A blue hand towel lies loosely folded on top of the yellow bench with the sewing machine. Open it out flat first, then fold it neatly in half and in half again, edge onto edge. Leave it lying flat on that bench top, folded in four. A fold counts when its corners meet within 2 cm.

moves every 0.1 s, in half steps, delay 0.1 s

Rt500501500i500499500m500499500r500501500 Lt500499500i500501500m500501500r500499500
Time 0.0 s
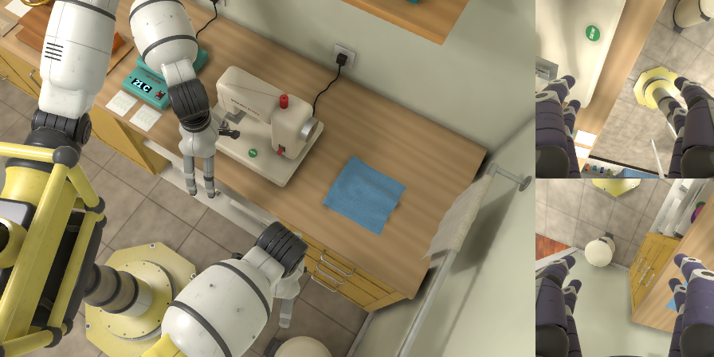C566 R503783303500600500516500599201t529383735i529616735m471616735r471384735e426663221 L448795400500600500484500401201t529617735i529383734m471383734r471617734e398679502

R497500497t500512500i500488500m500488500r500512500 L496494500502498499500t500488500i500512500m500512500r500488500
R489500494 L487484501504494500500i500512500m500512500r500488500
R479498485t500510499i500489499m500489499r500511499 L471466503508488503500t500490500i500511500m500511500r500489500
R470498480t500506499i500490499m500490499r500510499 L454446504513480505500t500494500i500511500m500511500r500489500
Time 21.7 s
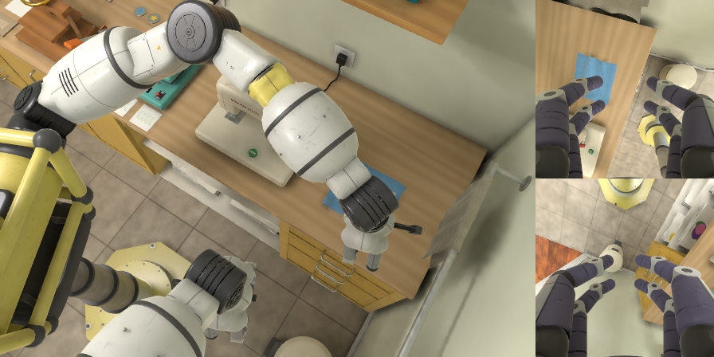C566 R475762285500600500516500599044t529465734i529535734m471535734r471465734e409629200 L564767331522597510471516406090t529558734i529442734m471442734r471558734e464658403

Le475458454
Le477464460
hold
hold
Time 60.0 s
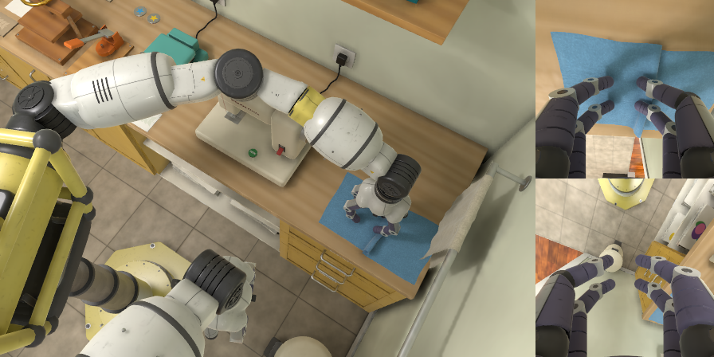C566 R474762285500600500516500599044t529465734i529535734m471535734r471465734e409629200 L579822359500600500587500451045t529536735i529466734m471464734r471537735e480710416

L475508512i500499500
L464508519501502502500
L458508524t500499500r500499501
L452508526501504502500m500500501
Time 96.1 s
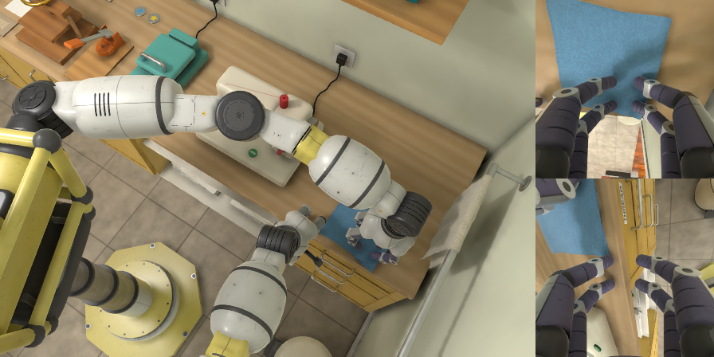C566 R522826346525591533439541432045t529465734i529536734m471536734r471464735e453710219 L577822337494600504586507450033t529530734i529471734m471471734r471528734e481717390

R496484500t500501500 L500476506
R489474494t500500501 L503470529497504497500t500502500i500498500m500498500r500502500
R481468486t500499500 L504474552496506495500t500504500i500495500m500495500r500506501
R478470483 L506480569493508494500t500505500i500493500m500493500r500508501
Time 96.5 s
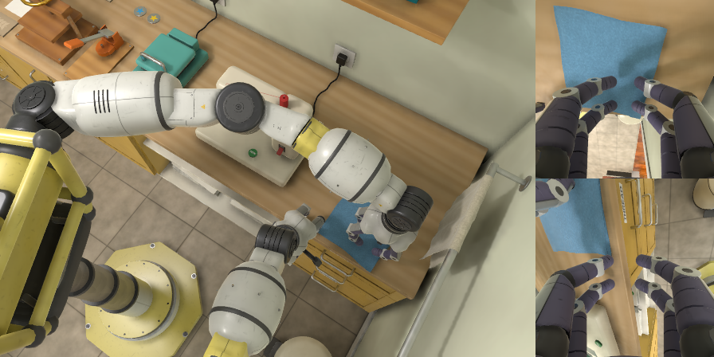C566 R520821345525591533439541432045t529465735i529536734m471536734r471464735e452706217 L578816344497600503585504447040t529534734i529468734m471468734r471532734e481712399

R476472484 L506486567494508496500t500504500i500494500m500494500
R480478482e494474481 L505488554494508496500r500504500
R484482487 L502492536
R491492493 L501496519
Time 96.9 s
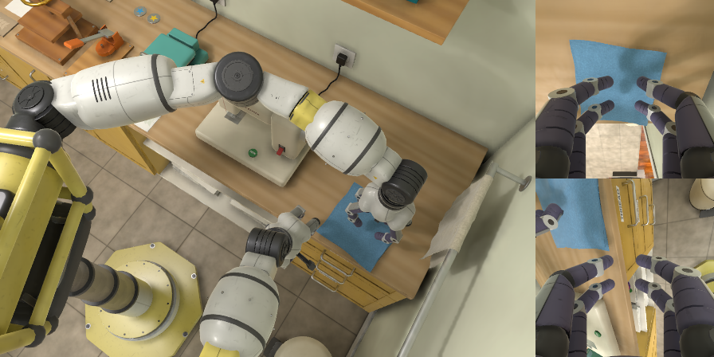C566 R516817342525591533439542432045t529464735i529536734m471536734r471464735e451700212 L579814354500600500582500443047t529536734i529464734m471463734r471536735e480709414

L500498504500500500500
hold
hold
R503498497501504502500 L500500500500494500500t500506500i500494500m500494500r500506500
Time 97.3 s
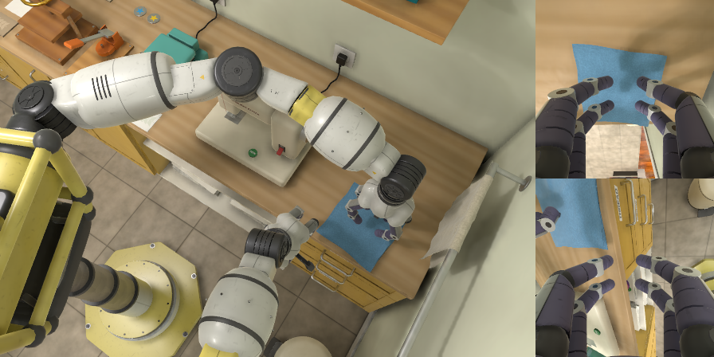C566 R515817342524591533439541432045t529464735i529536734m471536734r471464735e451700212 L579814355500600500582500443047t529537734i529464734m471463734r471537735e480708415

R507496495503510503500 L500502500500488500500t500518500i500482500m500482500r500518500
R513492490507518508500 L497502499500476500500t500529500i500471500m500471500r500529500
R516490487509526511500 L495502498501468502500t500524500i500475500m500475500r500525500
R521490483512530513500 L496502500501462502500m500485500r500515500
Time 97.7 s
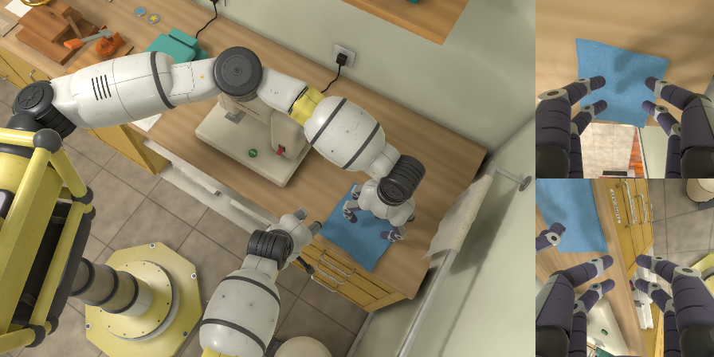C566 R518815340524591534429540442046t529464735i529536734m471536734r471464735e451701210 L578814354500600500590500457100t529564735i529438735m471438735r471563735e480708415

R519490484512532513500 L496504500500462500500e499488498
R519488484512532513500 L496502500500462500500
R519486484512532513500 L493500499500462500500
R521488483512532513500 L493502499500460500500
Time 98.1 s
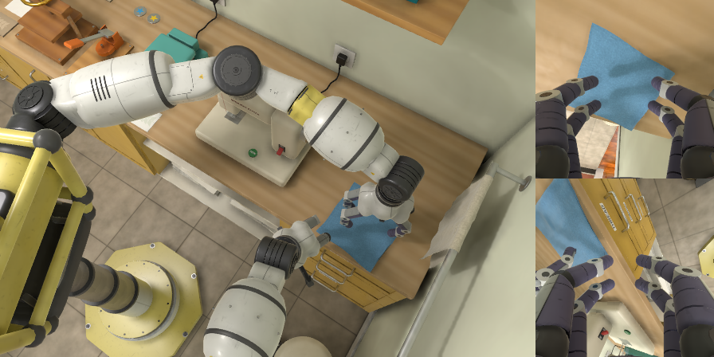C566 R522812336524590536414537465046t529464735i529536734m471536734r471464735e450701206 L577815354500600500599500485109t529568735i529432734m471432735r471568735e479706415

R521490483512532513500 L496504500500462500500
R520488485512532513500 L496502500500462500500
R521486483512532513500 L495502498501462502500
R521488483512532513500e496488491 L495502498501462502500
